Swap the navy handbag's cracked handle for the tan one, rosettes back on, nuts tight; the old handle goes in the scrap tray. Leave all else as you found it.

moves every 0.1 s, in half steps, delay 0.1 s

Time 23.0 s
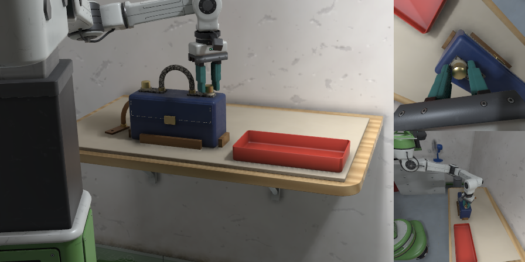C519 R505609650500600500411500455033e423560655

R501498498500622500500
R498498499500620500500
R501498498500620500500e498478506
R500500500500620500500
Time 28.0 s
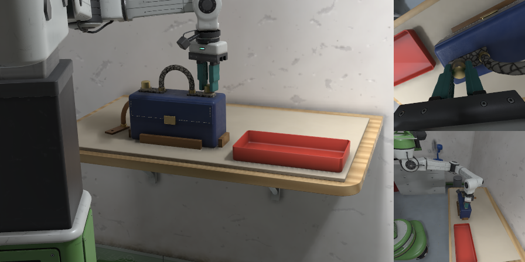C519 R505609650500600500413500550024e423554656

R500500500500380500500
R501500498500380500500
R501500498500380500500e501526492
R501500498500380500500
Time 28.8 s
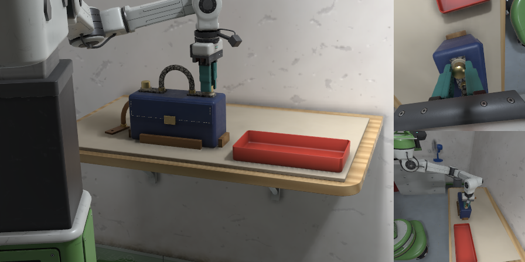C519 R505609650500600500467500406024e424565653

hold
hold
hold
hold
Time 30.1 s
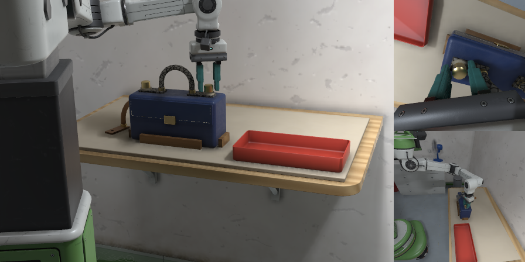C519 R505609650500600500400500500033e423557655

R501500498500620500500
R500498500500622500500e499474506
R500500500500622500500
R500498500500620500500
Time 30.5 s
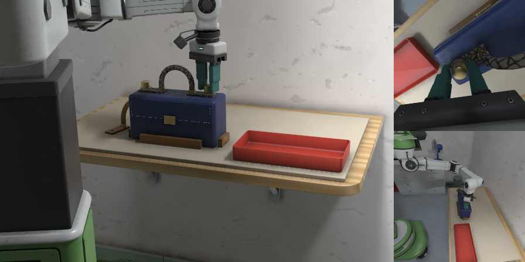C519 R505609650500600500437500578033e423553657

R501500498500620500500e498482504
R500498500500622500500
R500500500500622500500e498480504
R500500500500620500500
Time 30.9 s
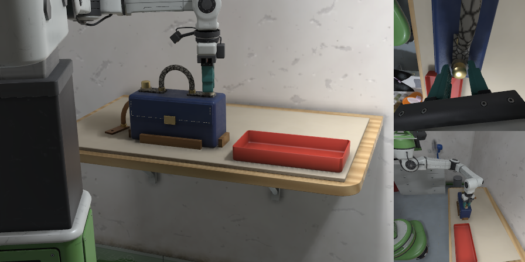C519 R505609650500600500510500600033e423549657

R500498500500620500500
R500500500500622500500e501484503
R500500500501622498500
R500498500501620498500e499484502
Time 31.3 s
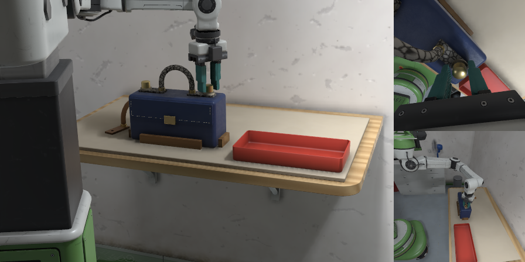C519 R505609650500600500589500545033e423545658

R500500500500620500500
R500500500500622500500
R500500500500622500500e499488502
R500498500500620500500
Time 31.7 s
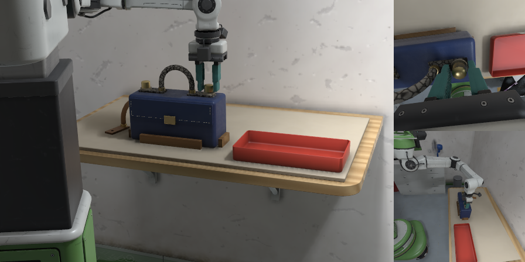C519 R505609650500600500595500470033e423543658

R501498498500620500500e504486502
R498500499501612498467
R500500500501572498500
R500498500500528500500
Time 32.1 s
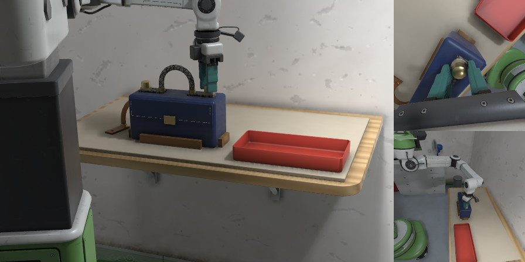C519 R505609650500600500532500405033e423541659

hold
hold
hold
hold
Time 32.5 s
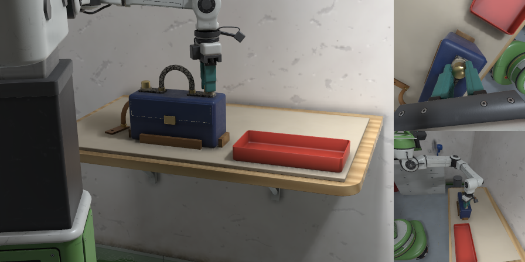C519 R505609650500600500527500404024e423541659

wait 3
R500500500500450500500e500500500
R500500500500400500500
R500500500500380500500e498508499
R500500500500380500500
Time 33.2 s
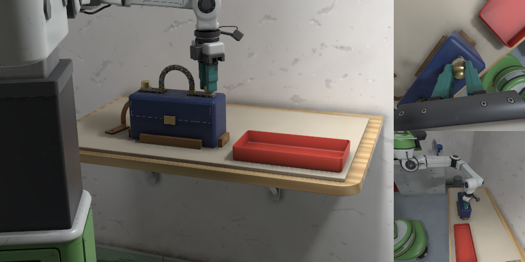C519 R505609650500600500559500419024e423541659

R500500500500380500500e498508499
R500500500500378500500
R500500500500378500500e498508499
R500500500500378500500
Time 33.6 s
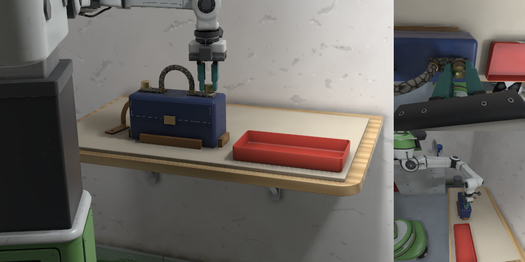C519 R505609650500600500600500494024e423543658

R500500500500378500500
R500500500498380499500e499516497
R500500500498380499500
R498500499500378500500e501510498
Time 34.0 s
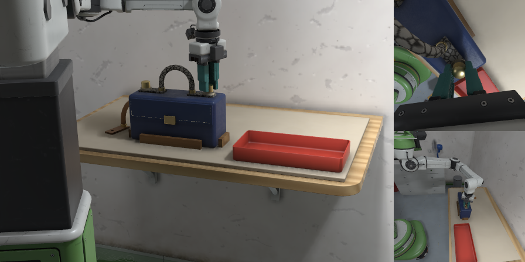C519 R505609650500600500567500574024e423546658

R498500499500378500500
R498500499498378499500
R498500499498378499500e497518497
R500500500498380499500
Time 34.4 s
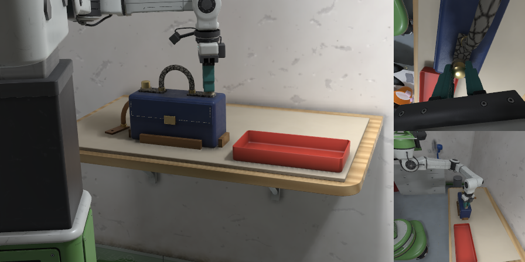C519 R505609650501600500484500599024e423550657

R500500500497380501500
R500500500498378499500e500520496
R498500499500378500500
R498500499500380500500
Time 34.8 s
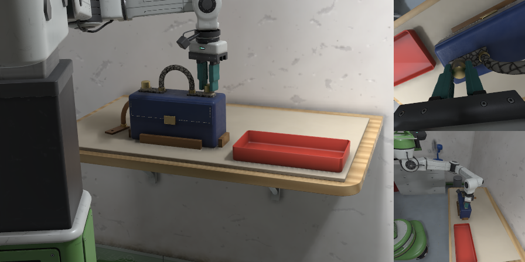C519 R505609650500600500413500550024e423554656

R501500498498380499500e501522494
R501498498498378499500
R501498498500378500500
R500498500500378500500e501526492
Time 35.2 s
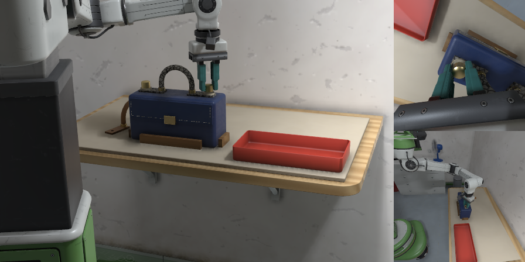C519 R505609650500600500407500464024e423558655

R500498500498380499500
R500498500500388500510e501526492
R501498498500428500509
R501498498500472500500
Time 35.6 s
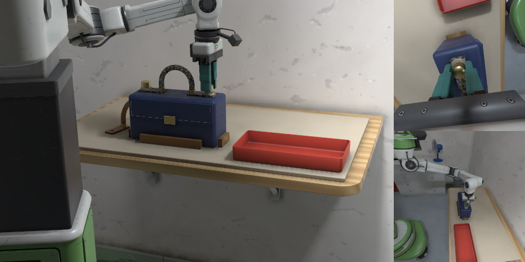C519 R505609650500600500468500405024e424564653

hold
hold
R500500500
hold
hold
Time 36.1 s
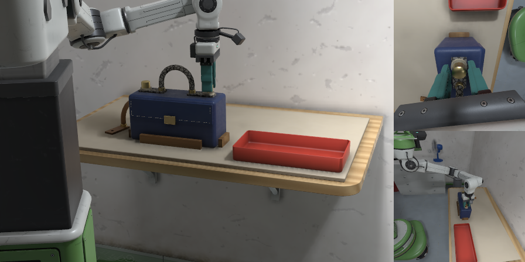C519 R505608650500600500479500402033e424565653

R498500499500546500500
R498500499500592500500e494476508
R500500500500610500500
R500500500500610500500e496472509
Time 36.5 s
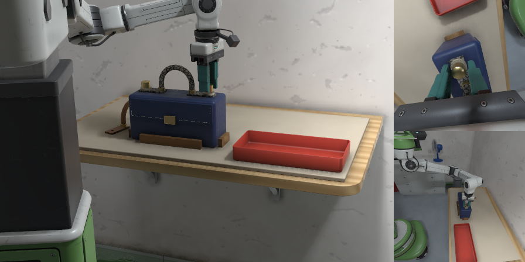C519 R505609650500600500441500420033e423563654

R500500500500610500500
R500498500500612500500e497474507
R500500500500612500500
R500500500500610500500e499476506
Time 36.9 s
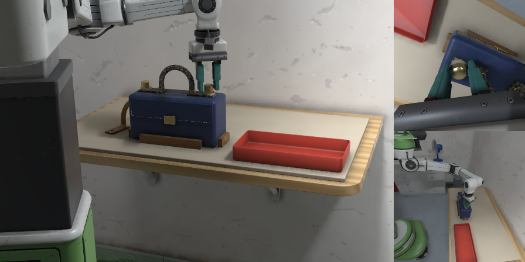C519 R505609650500600500401500488033e423557655

R500500500500610500500
R500498500500612500500
R500500500500612500500e500480504
R500498500500612500500
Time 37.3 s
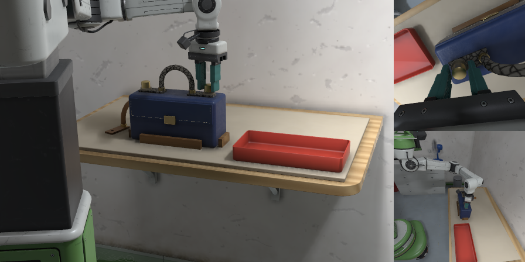C519 R505609650500600500424500565033e423553657

R500498500500612500500e500478504
R501500498500610500500
R500500500500610500500
R500500500500604500500e501486503
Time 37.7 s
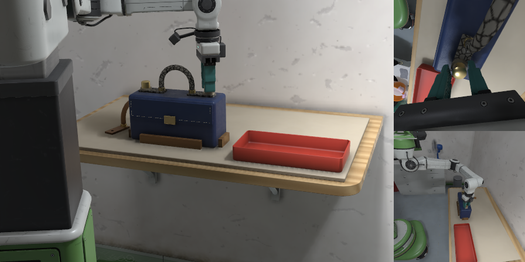C519 R505609650500600500495500600033e423549657

R500498500500566500500
R501498498500524500500
hold
R500500500500500500467
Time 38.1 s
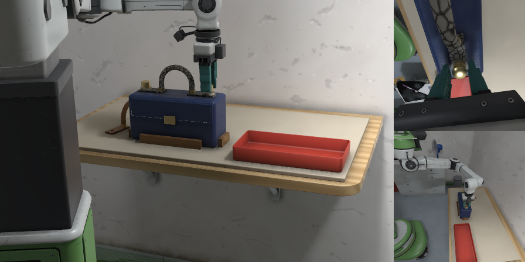C519 R505609650500600500534500594033e423547658

hold
hold
hold
hold
hold
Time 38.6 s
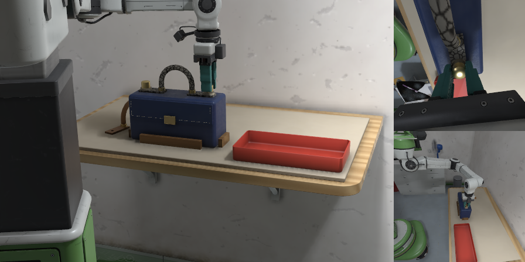C519 R505609650500600500534500594024e423547658

hold
hold
R498498499500454500500
R498498499500408500500e496510498
R498498499500390500500
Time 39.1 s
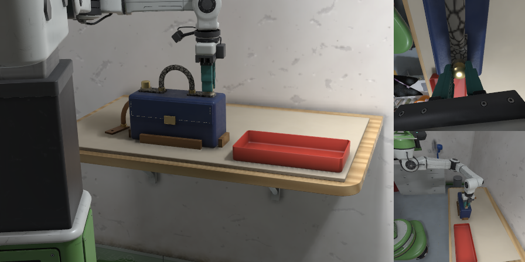C519 R505609650500600500512500599024e423548658

R500498500500390500500
R500498500500390500500e499512497
R500498500500388500500
R500498500500388500500
